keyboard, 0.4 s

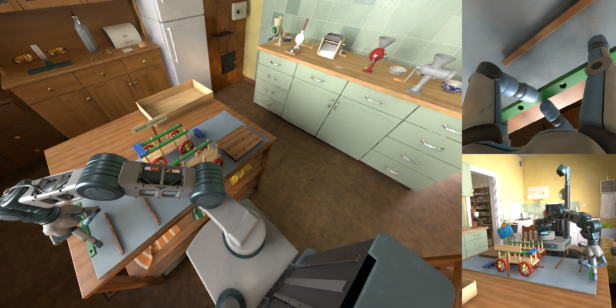R -590 682 155, 0 100 0, -59 0 -81, 12, tips 0 -15 127, 106 0 152, 0 15 128, -105 0 153. Base. Camera 1491, 0 79 62, 100 0 0

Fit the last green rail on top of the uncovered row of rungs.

> a1 r1 x12 index -4 0 2 ring 2 0 0
